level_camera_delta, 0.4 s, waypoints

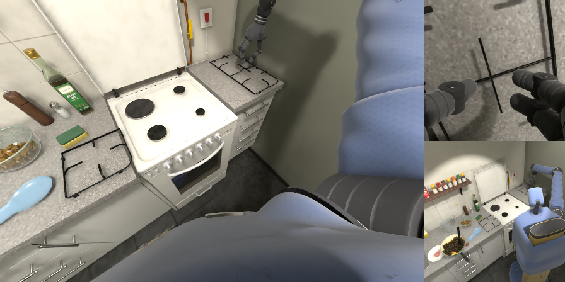R 217 424 918, -18 98 -6, -94 -19 -28, 38, tips 0 -31 177, 15 29 179, -15 30 178. Base. Camera 514, 0 82 57, 100 0 0

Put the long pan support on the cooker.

R499555499500500499499t500500500i500500500m500500500 B500500500
